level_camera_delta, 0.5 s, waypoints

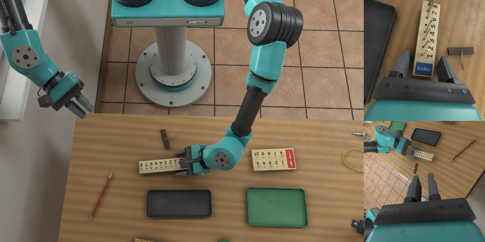R -274 720 253, 60 61 -52, -76 25 -60, 18. L -4 946 134, -75 66 -7, -9 0 100, 62. Camera 972, 0 96 29, 100 0 0

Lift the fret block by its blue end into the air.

R500500500500499501500 L500503500500500500460
